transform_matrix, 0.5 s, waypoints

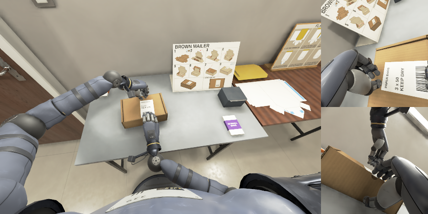R 450 33 54, 80 8 -59, 59 3 81, 57, tips 16 12 124, 21 83 125, 3 84 125, -13 83 122, -27 83 111. L 582 42 106, 4 -6 -100, -57 82 -7, 8, tips 15 -35 124, 21 -58 125, 4 -59 125, -12 -59 122, -28 -61 109. Base. Head -6 54. Camera 123 -8 628, 59 -6 -81, -11 -99 0
right matrix: -0.086 0.587 0.805 0.450 0.996 0.031 0.084 0.033 0.025 0.809 -0.587 0.054; gripper: 0.057; thumb: 0.016 0.012 0.124; index: 0.021 0.083 0.125; middle: 0.003 0.084 0.125; ring: -0.013 0.083 0.122; little: -0.027 0.083 0.111
left matrix: -0.822 -0.569 0.036 0.582 -0.570 0.819 -0.059 0.042 0.004 -0.068 -0.998 0.106; gripper: 0.008; thumb: 0.015 -0.035 0.124; index: 0.021 -0.058 0.125; middle: 0.004 -0.059 0.125; ring: -0.012 -0.059 0.122; little: -0.028 -0.061 0.109
base: 0.000 0.000 0.000
head: -0.106 0.941

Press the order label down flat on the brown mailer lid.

right matrix: -0.086 0.587 0.805 0.451 0.996 0.031 0.084 0.033 0.025 0.809 -0.587 0.054; gripper: 0.053; thumb: 0.015 0.013 0.124; index: 0.021 0.081 0.125; middle: 0.004 0.081 0.126; ring: -0.013 0.081 0.122; little: -0.028 0.084 0.109
left matrix: -0.821 -0.569 0.036 0.582 -0.570 0.819 -0.059 0.042 0.004 -0.068 -0.998 0.106; index: 0.021 -0.057 0.125; middle: 0.004 -0.058 0.125; little: -0.028 -0.062 0.109
head: -0.103 0.940
